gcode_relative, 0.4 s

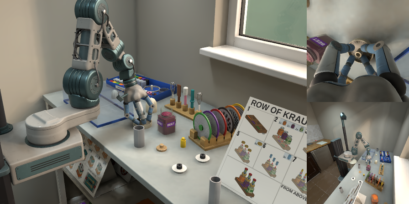R 490 20 28, 13 -31 -94, 41 88 -24, 31, tips 0 -25 157, 24 0 157, 0 24 157, -25 0 157. Base. Camera -302 -1128 701, 55 74 -39, 80 -60 -1

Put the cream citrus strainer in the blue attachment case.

G91 G1 X0.0 Y0.0 Z0.0 A0.0 B0.0 C0.0 S21.6
M100 (thumb) 0.0 5.0 0.0
M100 (index) -5.2 0.0 -0.3
M100 (middle) 0.0 -5.7 -0.5
M100 (ring) 5.2 0.0 0.0
